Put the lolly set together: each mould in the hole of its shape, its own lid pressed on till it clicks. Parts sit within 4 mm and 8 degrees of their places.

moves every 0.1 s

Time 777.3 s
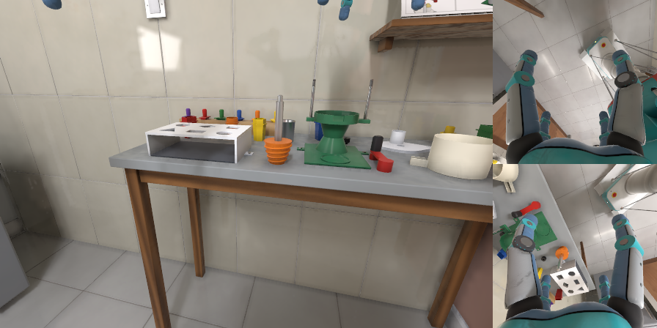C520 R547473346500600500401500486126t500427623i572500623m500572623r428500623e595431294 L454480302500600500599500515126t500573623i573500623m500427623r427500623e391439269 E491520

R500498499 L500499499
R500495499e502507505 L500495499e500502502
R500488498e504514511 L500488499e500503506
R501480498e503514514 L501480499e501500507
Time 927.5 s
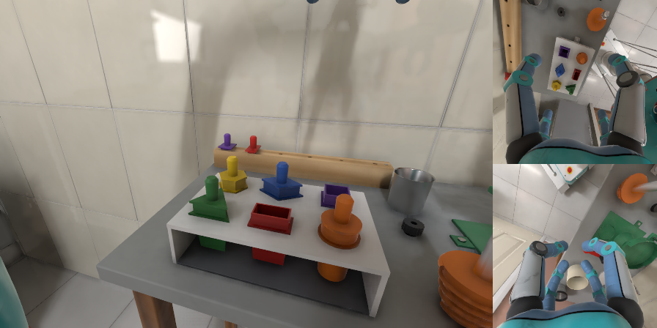C523 R591505256500600500558500581032t500477623i523500623m500523623r477500623e619453189 L531482314500600499571500429116t500565624i564500624m500436624r436500624e469449343 E544523

L487521538500504500500t500492500i489500500m500511500r511500500e470503508
L486525543500504499500t500494500i489500500m500511500r511500500
L486527544500503499500t500495500i489500500m500511500r511500500
L486527544500503500500t500495500i489500500m500511500r511500500
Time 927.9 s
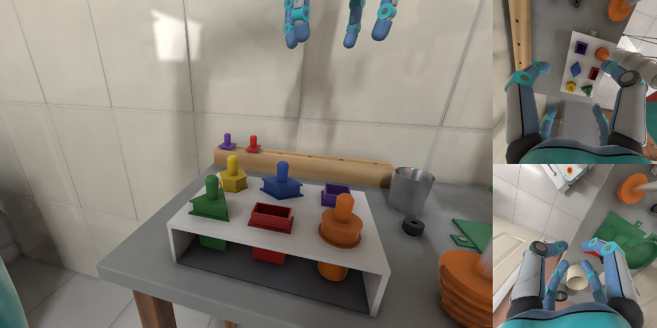C523 R591505256500600500558500581032t500477623i523500623m500523623r477500623e619453189 L526491329500600499567499426096t500556624i553500624m500447624r447500624e456453347 E544523

L486526543501504500500t500494500i489500500m500511500r511500500
L486527543501504500500t500492500i489500500m500511500r511500500
L485527543500503500500t500491500i488500500m500512500r512500500
L486527543500503500500t500491500i488500500m500512500r512500500
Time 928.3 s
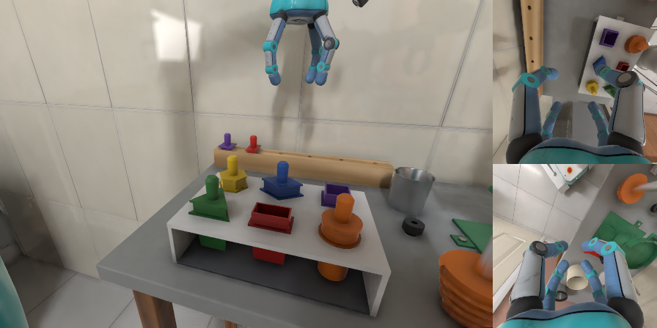C523 R591505256500600500558500581032t500477623i523500623m500523623r477500623e619453189 L519505351500600499563499422072t500546624i539500624m500461624r461500624e448460349 E544523

L486527543501503500500t500491500i487500500m500513500r513500500
L486528542501503500500t500488499i494500499m500506499r506500499
L486528542500504500500t500487499i494500499m500506499r506500499
L487528542500504499500t500488500i496500500m500504500r504500500
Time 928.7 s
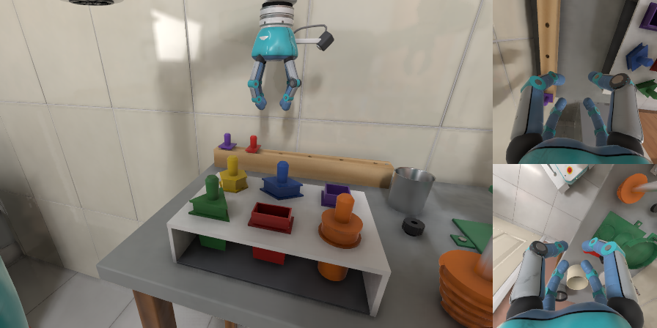C523 R591505256500600500558500581032t500477623i523500623m500523623r477500623e619453189 L514516367500600500559500420050t500535623i528500623m500472623r472500623e444466350 E544523

L487528541501504499500t500493498i486500496m500514496r514500496
L488526536501503500500t500498500i498500500m500502500r502500500
L490522530500503500500t500493498i491500497m500509497r509500497
L493517521t500483494i480500490m500520490r520500490
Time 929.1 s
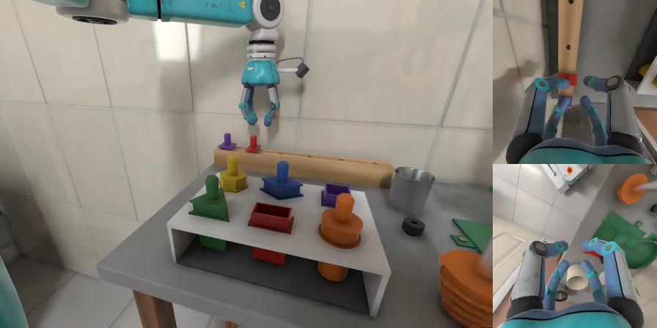C523 R591505256500600500558500581032t500477623i523500623m500523623r477500623e619453189 L509529385500600499554499416032t500525622i520500622m500480622r480500622e446472350 E544523

L495512514501501500500t500499500i500500501m500499500r500500501
L497505506501501500500t500506503i511500504m500489504r489500504
L499500501m500485506
hold
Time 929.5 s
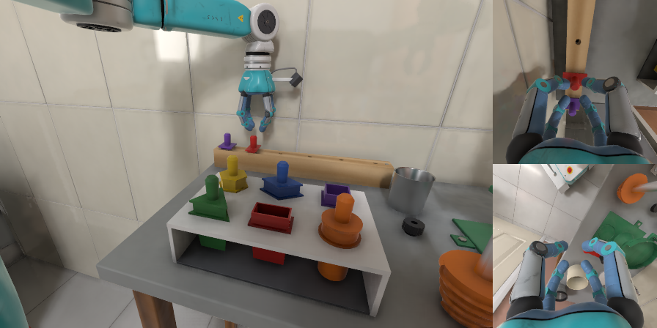C523 R591505256500600500558500581032t500477623i523500623m500523623r477500623e619453189 L507533389500600500553500415032t500524623i521500622m500478622r479500622e447474350 E544523

hold
hold
hold
hold
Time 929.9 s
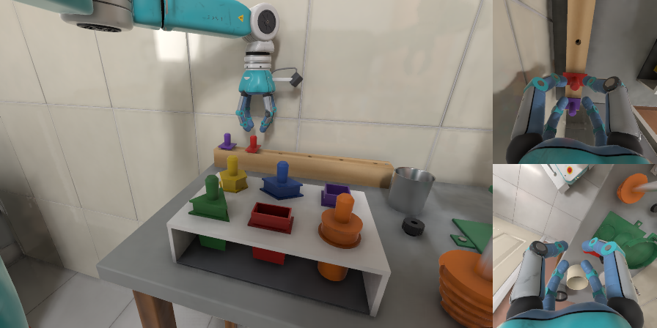C523 R591505256500600500558500581032t500477623i523500623m500523623r477500623e619453189 L507533389500600500553500415036t500525623i525500623m500476623r475500623e447474350 E544523

hold
hold
hold
hold
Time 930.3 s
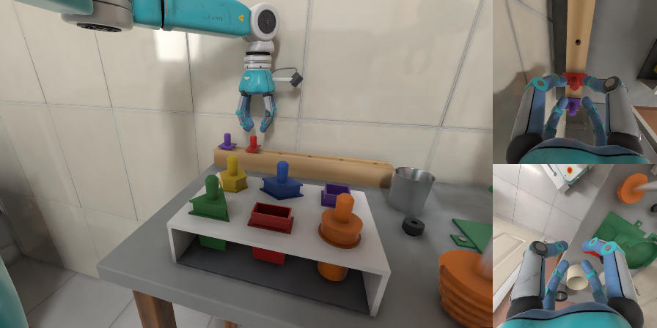C523 R591505256500600500558500581032t500477623i523500623m500523623r477500623e619453189 L507533389500600500553500415036t500525623i525500623m500476623r475500623e447474350 E544523

hold
hold
hold
hold
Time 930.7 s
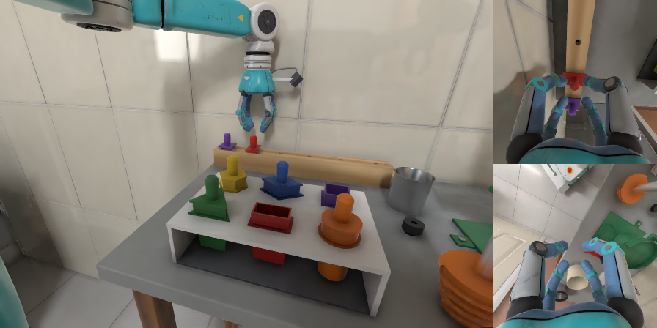C523 R591505256500600500558500581032t500477623i523500623m500523623r477500623e619453189 L507532389500600500553500415036t500525623i525500623m500476623r475500623e447474350 E544523

L499498499
L499497499
hold
L500498499
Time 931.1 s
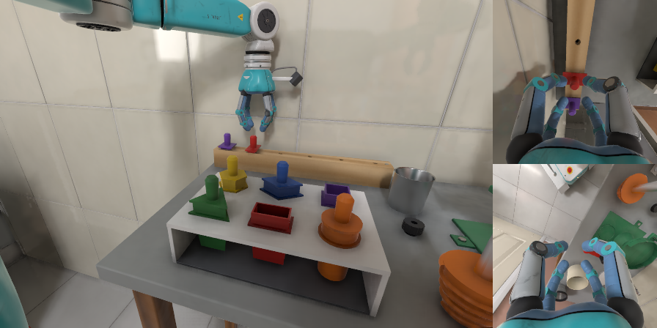C523 R591505256500600500558500581032t500477623i523500623m500523623r477500623e619453189 L507532389500600500553500415036t500525623i525500623m500476623r475500623e446474350 E544523

hold
L499500499
L496506500500499500500
L493512501
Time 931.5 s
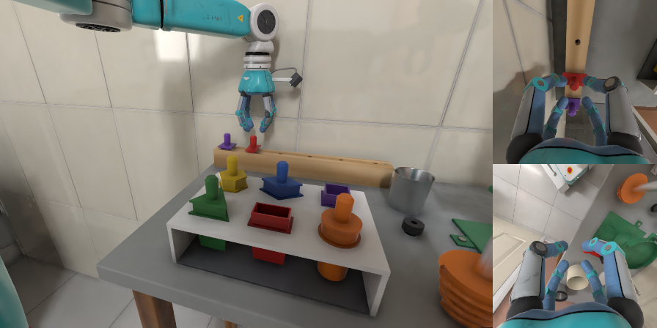C523 R591505256500600500558500581032t500477623i523500623m500523623r477500623e619453189 L507533389500600500554500416036t500525623i525500623m500476623r475500623e446474350 E544523

L494517501500499500500
L497519500
L500517499
L500512499
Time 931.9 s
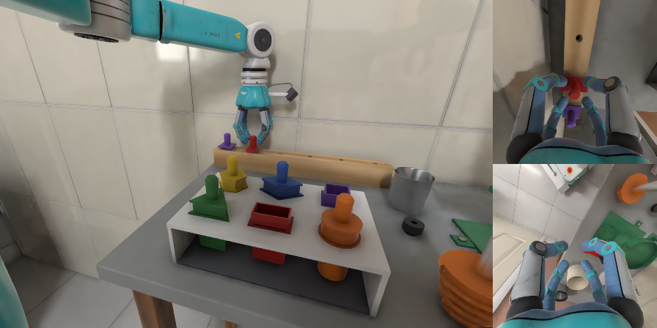C523 R591505256500600500558500581032t500477623i523500623m500523623r477500623e619453189 L506541390500600500554500416036t500525623i525500623m500475623r475500623e446478350 E544523

L499505500
hold
hold
Lt500495500i496500500m500504500r504500500
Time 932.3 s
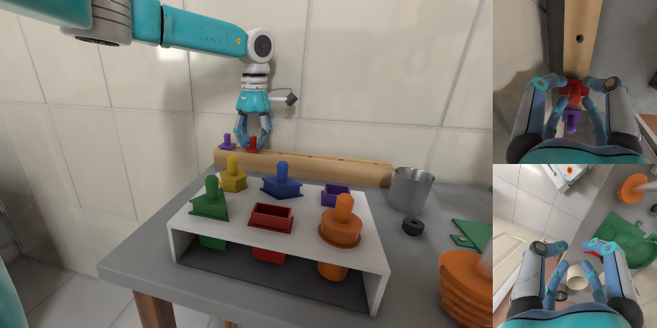C523 R591505256500600500558500581032t500477623i523500623m500523623r477500623e619453189 L505543390500600500554500416036t500525623i525500623m500475623r475500623e446479350 E544523

Lt500494500i495500500m500505500r505500500
Lt500494500i495500500m500505500r505500500
Lt500494500i495500500m500505500r505500500
Lt500494500i495500500m500505500r505500500
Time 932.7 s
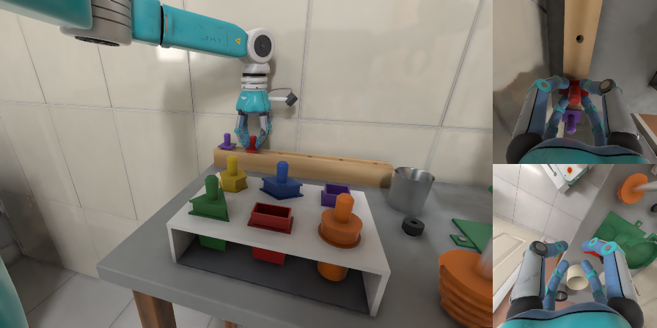C523 R591505256500600500558500581032t500477623i523500623m500523623r477500623e619453189 L505543390500600500554500416024t500518623i520500623m500481623r480500623e446479350 E544523

Lt500494500i495500500m500505500r505500500
Lt500494500i495500500m500505500r505500500
Lt500494500i495500500m500505500r505500500
Lt500499500i494500500m500501500r506500500
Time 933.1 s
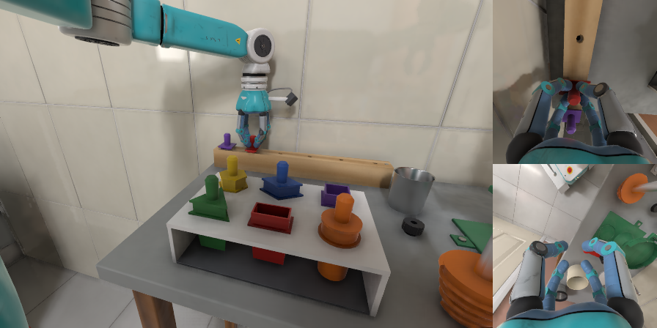C523 R591505256500600500558500581032t500477623i523500623m500523623r477500623e619453189 L505543390500600500554500416014t500511624i514500624m500484624r486500624e446479350 E544523

Lt500500499i494500500r502500500
Lt500492495i491500495m500511494r509500495
Lt500481489i478500485m500525485r523500485
Lt500474482i468500473m500535473r533500473
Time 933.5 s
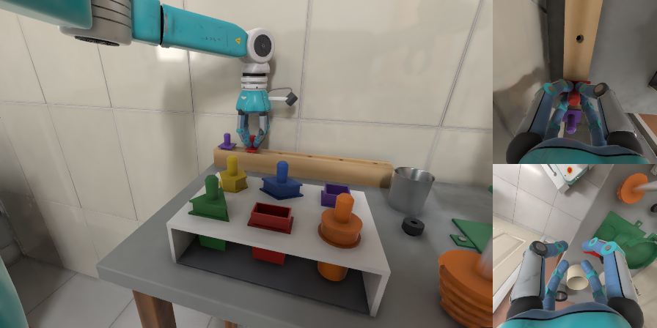C523 R591505256500600500558500581032t500477623i523500623m500523623r477500623e619453189 L505543390500600500554500416011t500510623i512500623m500486623r487500623e446479350 E544523

Lt500474481i466500471m500536471r534500471
L499497499i467500472
L499488499t500476482
L499478500m500537470
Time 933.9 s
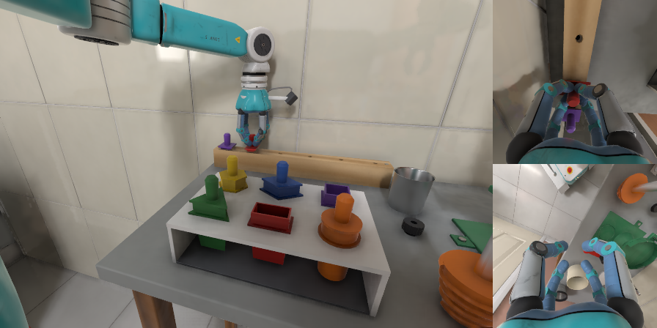C523 R591505256500600500558500581032t500477623i523500623m500523623r477500623e619453189 L505543390500600500554500416010t500508622i511500623m500485623r488500622e446478350 E544523

L500471500
L500470499
L499472499m500536471r533500473
L499477499
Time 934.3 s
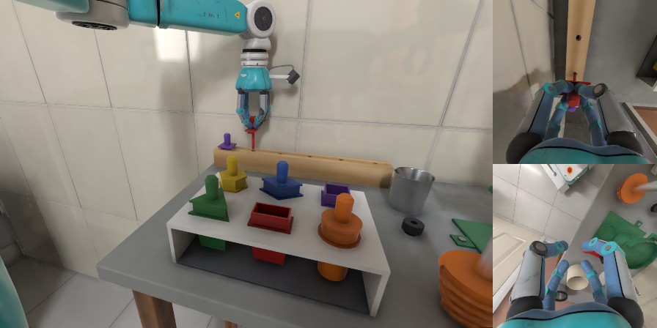C523 R591505256500600500558500581032t500477623i523500623m500523623r477500623e619453189 L506531390500600500554500416010t500508622i511500623m500486623r488500622e445473350 E544523

L499485499
hold
hold
L500499500
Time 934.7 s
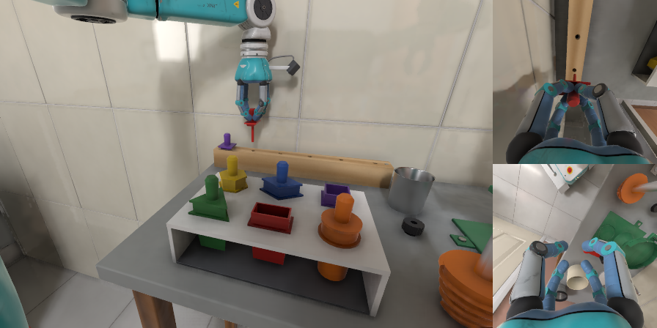C523 R591505256500600500558500581032t500477623i523500623m500523623r477500623e619453189 L505527390500600500555500416010t500508622i511500623m500485623r488500622e445471350 E544523

hold
L500498499
L500497495500496500500
L500495490500492500500
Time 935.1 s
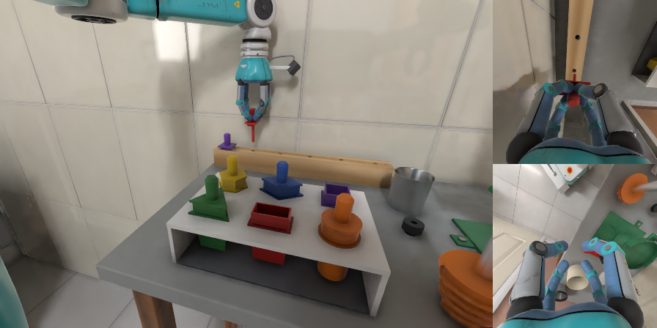C523 R591505256500600500558500581032t500477623i523500623m500523623r477500623e619453189 L506526389500600500556500417010t500508622i511500623m500485623r488500622e445471350 E544523

L500493483500488500500
L500493476500485500500
L501493471500483501500
L501493468500482501500t500476483i467499472m500537470r533499473
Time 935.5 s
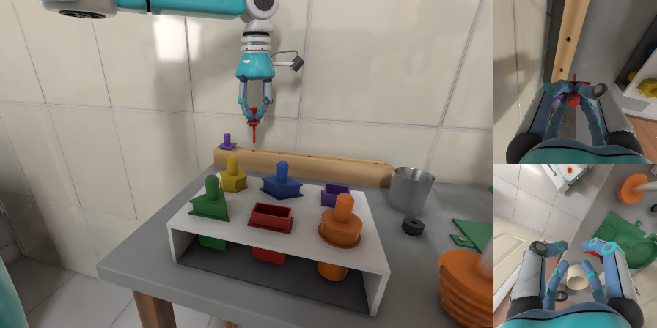C523 R591505256500600500558500581032t500477623i523500623m500523623r477500623e619453189 L506524380499600500572501431010t500508622i511500623m500485623r488500622e441470350 E544523

L502493467500481501500i467499472r533499473
L501494467500481501500i467499472m500537471r533499473
L501494467500481501500i467499472r533499473
L501494467500482501500i467499472r533499473
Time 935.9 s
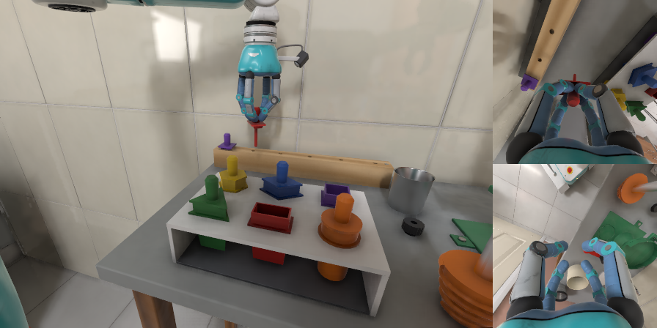C523 R591505256500600500558500581032t500477623i523500623m500523623r477500623e619453189 L507522368498600500587502450010t500508623i511500623m500486623r488500622e438468350 E544523

L502494466500482500500i467498472r533498473
L502494466500481500500i467498472r533498473
L501494466500481501500i467498472r533498473
L501493465500481501500i467498472r533498473
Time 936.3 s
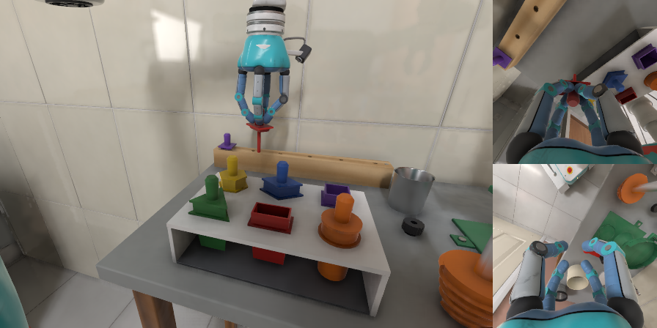C523 R591505256500600500558500581032t500477623i523500623m500523623r477500623e619453189 L508520353498600500597502476010t500508623i511500623m500486623r488500622e437466349 E544523

L501494465500482501500i467498472r533498473
L501494464500482501500i467498472r533498473
L501495465500481501500i467498472r533498473
L502496465501481500500t500477483i467498471r533498472
